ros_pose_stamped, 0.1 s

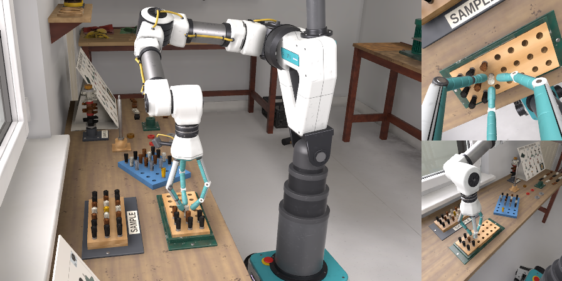R 426 126 63, 0 0 -100, -88 -48 0, 20, tips 0 -16 199, 14 8 199, -14 8 199. Base. Camera 690 1234 700, -26 -89 -37, -96 27 2
pose: {position: {x: 0.4261, y: 0.1257, z: 0.0629}, orientation: {x: 0.861, y: -0.508, z: -0.001, w: 0.000}}
gripper: {position: 0.0200}
thumb: {thumb_x: 0.0000, thumb_y: -0.0161, thumb_z: 0.1989}
index: {index_x: 0.0143, index_y: 0.0084, index_z: 0.1990}
middle: {middle_x: -0.0143, middle_y: 0.0081, middle_z: 0.1994}
base: {forward: 0.0000, left: 0.0000, turn_left: 0.000}

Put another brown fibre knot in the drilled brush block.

pose: {position: {x: 0.4294, y: 0.0979, z: 0.0872}, orientation: {x: 0.870, y: -0.493, z: -0.001, w: 0.000}}
gripper: {position: 0.0212}
thumb: {thumb_x: 0.0000, thumb_y: -0.0175, thumb_z: 0.1996}
index: {index_x: 0.0142, index_y: 0.0085, index_z: 0.1990}
middle: {middle_x: -0.0147, middle_y: 0.0082, middle_z: 0.1996}
